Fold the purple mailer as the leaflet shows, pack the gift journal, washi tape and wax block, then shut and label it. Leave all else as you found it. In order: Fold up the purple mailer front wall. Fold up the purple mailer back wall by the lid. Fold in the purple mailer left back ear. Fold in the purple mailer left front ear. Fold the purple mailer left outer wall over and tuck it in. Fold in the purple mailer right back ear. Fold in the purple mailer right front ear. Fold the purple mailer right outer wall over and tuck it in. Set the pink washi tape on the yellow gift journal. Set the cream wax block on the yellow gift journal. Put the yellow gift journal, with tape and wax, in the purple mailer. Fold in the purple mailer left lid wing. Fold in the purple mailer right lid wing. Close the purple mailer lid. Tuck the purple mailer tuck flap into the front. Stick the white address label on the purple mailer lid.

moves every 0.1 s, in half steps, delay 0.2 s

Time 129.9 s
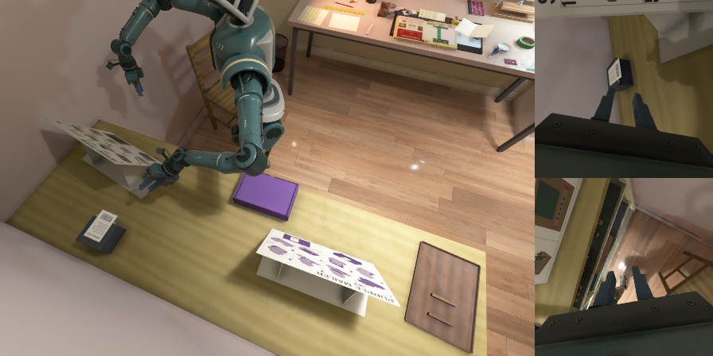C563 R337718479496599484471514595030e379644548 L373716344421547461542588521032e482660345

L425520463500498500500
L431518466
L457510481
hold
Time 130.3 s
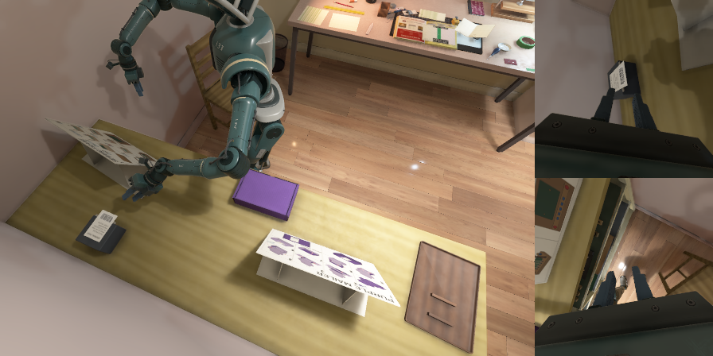C563 R337718479496599484471514595030e379644548 L356721335421547460542588521032e468666346

hold
hold
hold
hold
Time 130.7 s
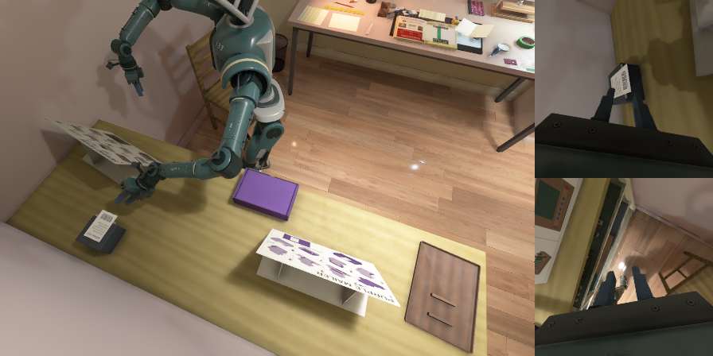C563 R337718479496599484471514595030e379644548 L351722333421547460542588521032e463668347

L487516492493500517500
L474532486484498534500
L470542485482500538497
L470540485479500539500
L470536485479500539500
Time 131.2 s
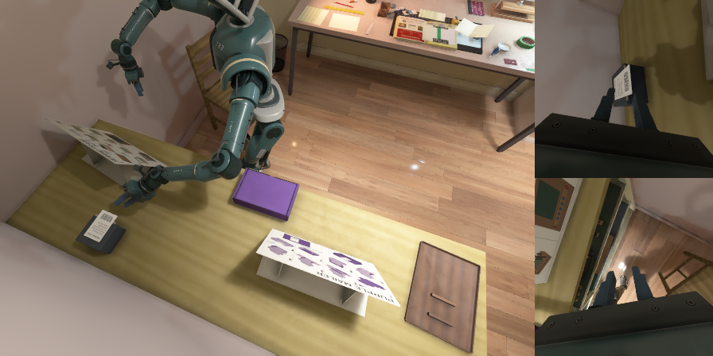C563 R337718479496599484471514595030e379644548 L348726331417535457531594516032e461674348

L468530487485500532500
L466516486491500517500e454530535
L464504484497500506497
L463500480497500504500
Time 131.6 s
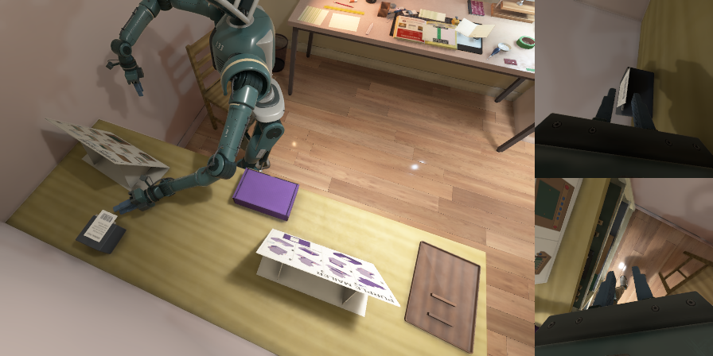C563 R337718479496599484471514595030e379644548 L341733328411505455504600502029e453691357

L470504485500500502474
hold
hold
hold
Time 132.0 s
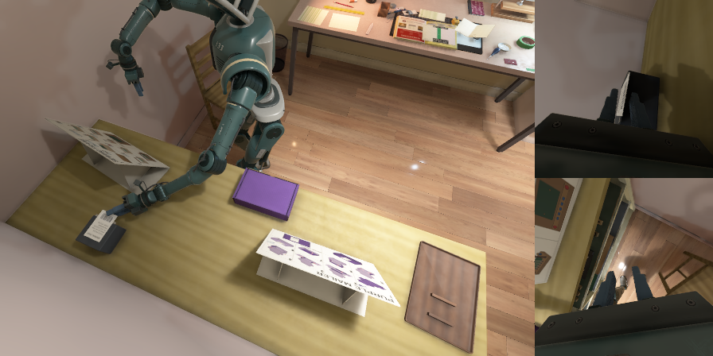C563 R337718479496599484471514595030e379644548 L333734324411500455500600500017e444693363

hold
hold
hold
hold
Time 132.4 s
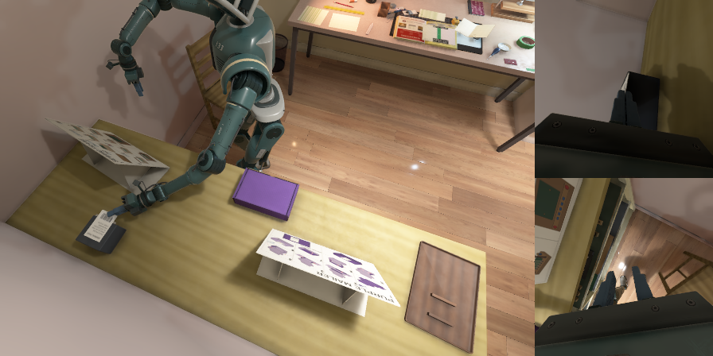C563 R337718479496599484471514595030e379644548 L333734324411501455500600501000e443693363

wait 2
L506490501
L517470507
L526456512500500502500
L528452515
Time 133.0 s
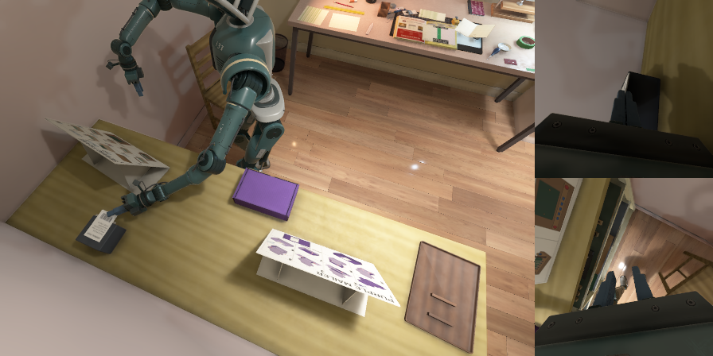C563 R337718479496599484471514595030e379644548 L333733324411501455501600500000e444693362

L522466514
hold
L502498500
hold
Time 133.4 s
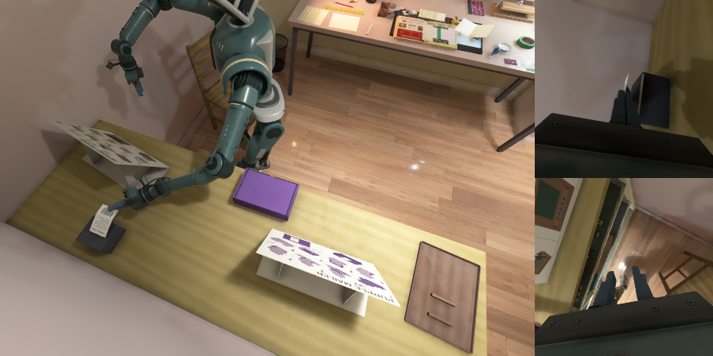C563 R337718479496599484471514595030e379644548 L339725327411500455500600501000e453688356

hold
hold
L533494524501502496500
L567488546501506494500
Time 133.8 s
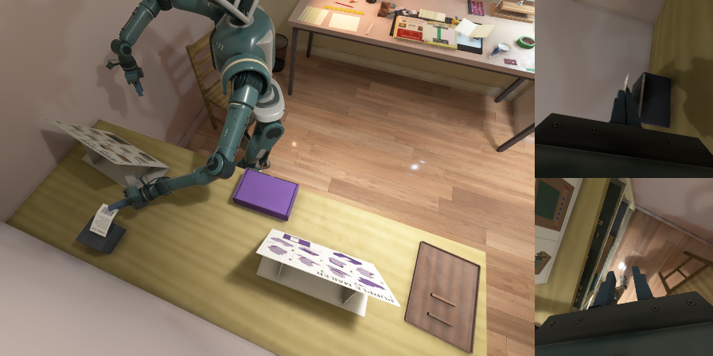C563 R337718479496599484471514595030e379644548 L339724327411500455500600500000e454688355

L585484552501508494500
L583484552501508494500
L578486555501506494500
L578488557503506494500
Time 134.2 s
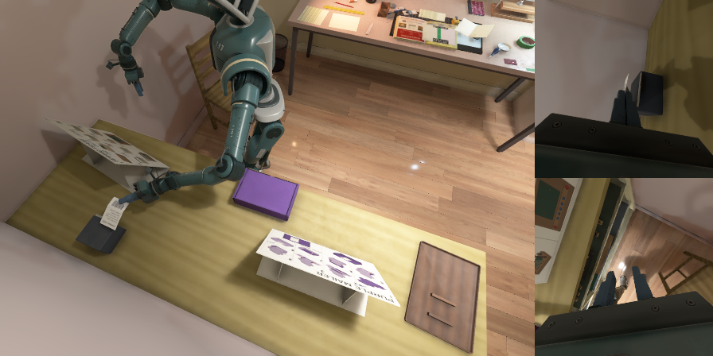C563 R337718479496599484471514595030e379644548 L351722335409504458503600501000e465682350

L580486556503506494500
L580484556503504494500
L573486563503508494500
L566486570501512494500
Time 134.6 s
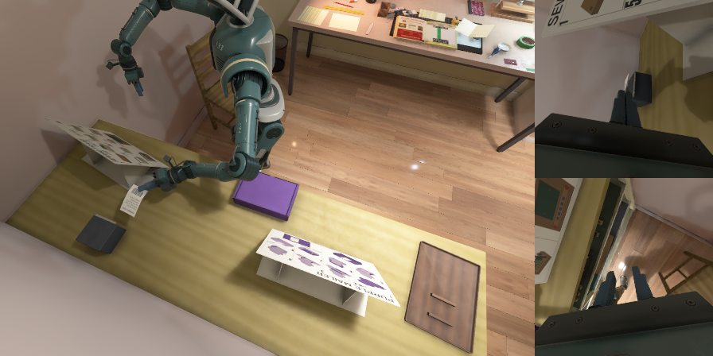C563 R337718479496599484471514595030e379644548 L369719347408509462508600503000e478673346

L565484574501512494500
L565484574503512494500
L563484573503510496500
L558484568503508496500
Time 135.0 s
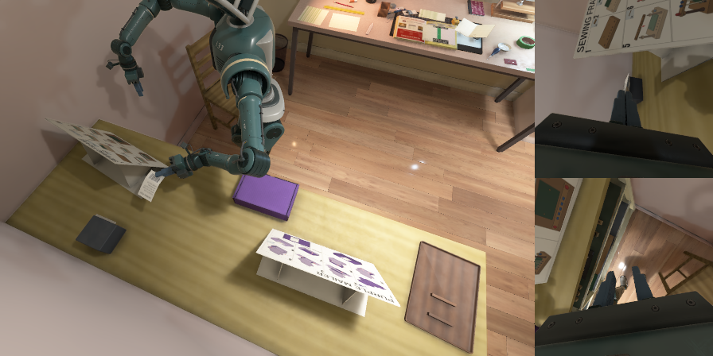C563 R337718479496599484471514595030e379644548 L384716362406514469514599504000e486664345

L533490544
L512498514
L500500502
hold
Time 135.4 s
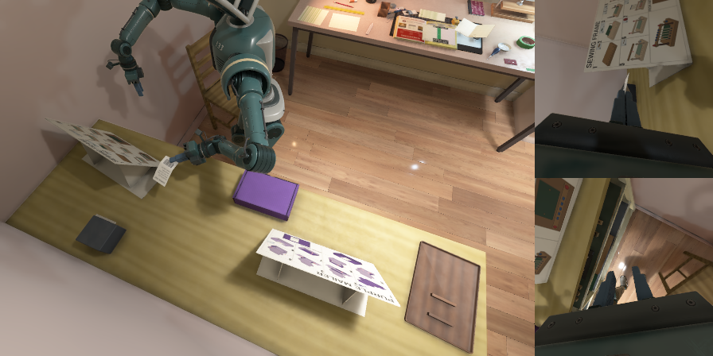C563 R337718479496599484471514595030e379644548 L396712376405517474517598504000e490659346

hold
B498502505
B495506514
B491509525
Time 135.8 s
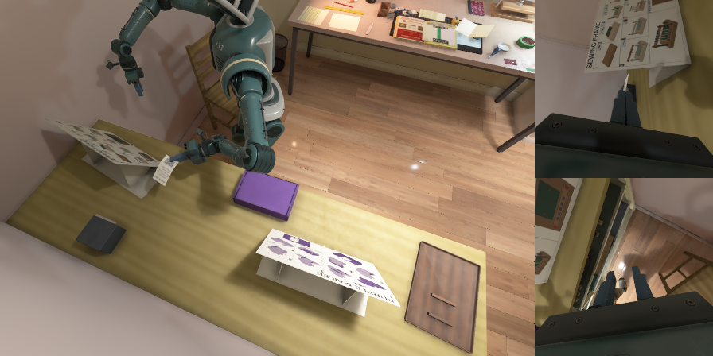C563 R337718479496599484471514595030e379644548 L396712376405517474517599504000e490659346

B488513535
B484516544
B481519552
B478522559
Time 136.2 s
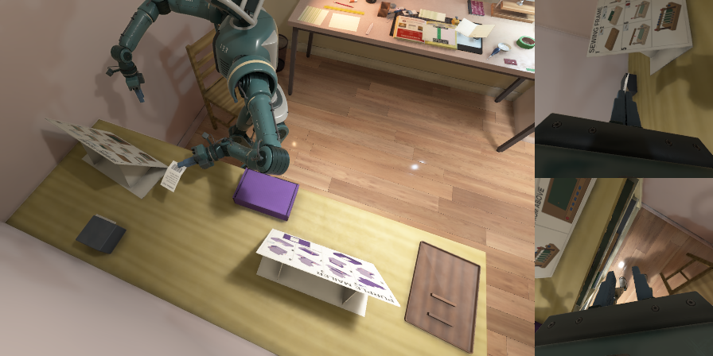C563 R342718466497599484464514592030e379644538 L408712368407517468516599506000e504659344

B476524565
B475525570
B473526573
B472527576
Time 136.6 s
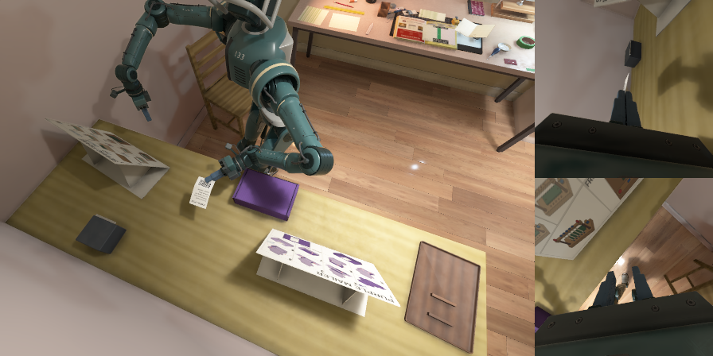C563 R358718435500599484448514584030e381644512 L441713350414517452515599508000e539659344

B471528579
B471527578
B472527575
B473526573
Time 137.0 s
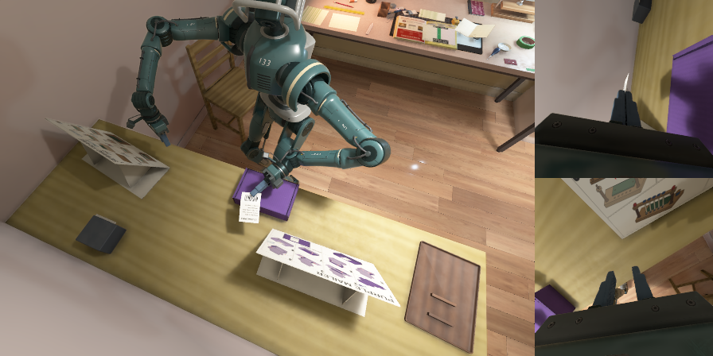C563 R387718399504599484430514570030e392644480 L487713336428517433512599512000e585659353

B475525569
B477523564
B479520558
B482518551
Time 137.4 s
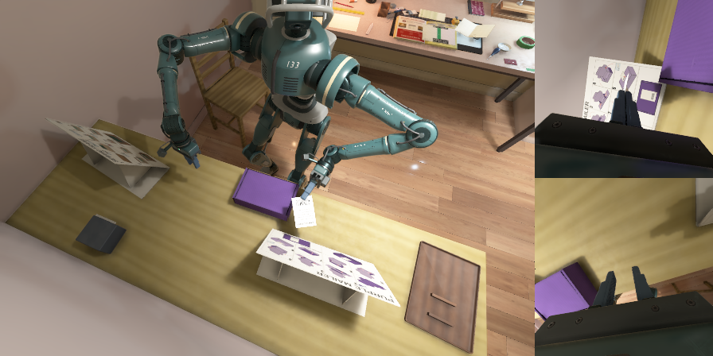C563 R423718372507599485416514552030e409644452 L535713333445517418509599514000e625659372

B485515542
B489512532
B492509523
B495505513
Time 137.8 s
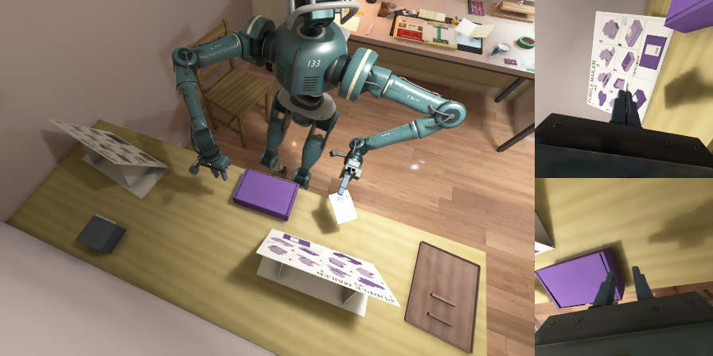C563 R451718359509599487409514538030e424644435 L567712338459517411507599516000e651659391

hold
hold
hold
hold
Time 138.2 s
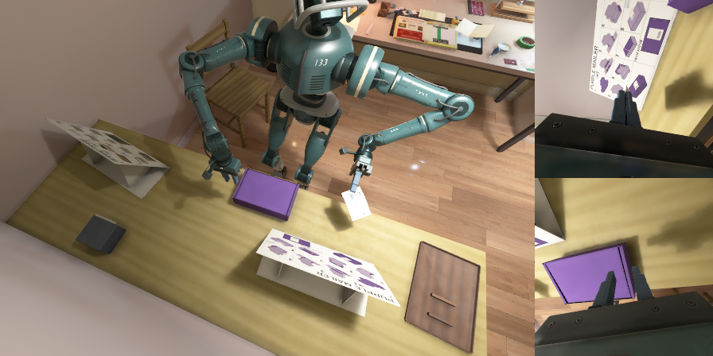C563 R459718356510599487407514534030e429644431 L577712341463517409506599516000e657659397

hold
hold
hold
L447508514500512502500
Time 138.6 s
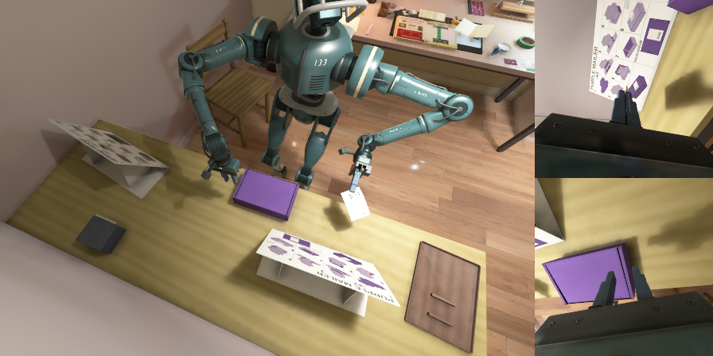C563 R459718356510599487407514534030e429644431 L576712340463517409506599516000e657659397

L392514529501524504500
L373516534501528504500
L375516534499530504500
L375516534499530506500
